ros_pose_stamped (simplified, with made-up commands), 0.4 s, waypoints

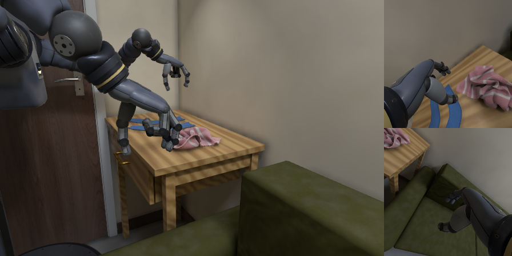R 335 -510 974, 0 0 -100, 100 0 0, 63, tips 15 7 124, 24 84 126, 6 87 125, -10 40 66, -21 39 60. L 601 1 1024, 15 1 -99, -99 0 -15, 63, tips 15 -7 124, 24 -84 126, 6 -87 125, -10 -41 66, -21 -39 60. Base. Camera 218 -963 1144, 41 87 -28, 91 -42 0
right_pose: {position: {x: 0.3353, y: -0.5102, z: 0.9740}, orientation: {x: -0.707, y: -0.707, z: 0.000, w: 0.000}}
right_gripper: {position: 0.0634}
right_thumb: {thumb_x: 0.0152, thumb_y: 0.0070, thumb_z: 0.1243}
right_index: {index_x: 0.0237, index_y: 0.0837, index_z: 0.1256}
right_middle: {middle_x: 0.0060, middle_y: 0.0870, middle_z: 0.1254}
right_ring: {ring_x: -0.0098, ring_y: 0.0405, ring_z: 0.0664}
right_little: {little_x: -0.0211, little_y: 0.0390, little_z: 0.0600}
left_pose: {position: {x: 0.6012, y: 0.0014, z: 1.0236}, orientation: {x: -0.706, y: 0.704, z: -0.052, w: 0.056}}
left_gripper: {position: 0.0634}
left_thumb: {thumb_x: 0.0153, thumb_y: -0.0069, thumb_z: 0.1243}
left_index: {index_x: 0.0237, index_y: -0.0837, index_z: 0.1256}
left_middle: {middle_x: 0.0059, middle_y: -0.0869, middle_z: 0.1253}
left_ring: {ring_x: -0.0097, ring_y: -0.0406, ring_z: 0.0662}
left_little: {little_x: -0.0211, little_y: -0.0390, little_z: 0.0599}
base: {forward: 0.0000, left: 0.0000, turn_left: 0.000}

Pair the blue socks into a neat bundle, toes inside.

right_pose: {position: {x: 0.3353, y: -0.5107, z: 0.9734}, orientation: {x: -0.707, y: -0.707, z: 0.000, w: 0.000}}
right_gripper: {position: 0.0380}
right_thumb: {thumb_x: 0.0152, thumb_y: 0.0209, thumb_z: 0.1243}
right_index: {index_x: 0.0238, index_y: 0.0722, index_z: 0.1257}
right_middle: {middle_x: 0.0060, middle_y: 0.0751, middle_z: 0.1254}
right_ring: {ring_x: -0.0098, ring_y: 0.0405, ring_z: 0.0662}
right_little: {little_x: -0.0205, little_y: 0.0383, little_z: 0.0605}
left_pose: {position: {x: 0.6184, y: 0.0283, z: 0.9505}, orientation: {x: -0.702, y: 0.700, z: -0.093, w: 0.096}}
left_gripper: {position: 0.0498}
left_thumb: {thumb_x: 0.0153, thumb_y: -0.0168, thumb_z: 0.1238}
left_index: {index_x: 0.0232, index_y: -0.0769, index_z: 0.1251}
left_middle: {middle_x: 0.0058, middle_y: -0.0795, middle_z: 0.1248}
left_ring: {ring_x: -0.0097, ring_y: -0.0405, ring_z: 0.0652}
left_little: {little_x: -0.0210, little_y: -0.0390, little_z: 0.0590}
base: {forward: -0.0001, left: 0.0000, turn_left: 0.000}
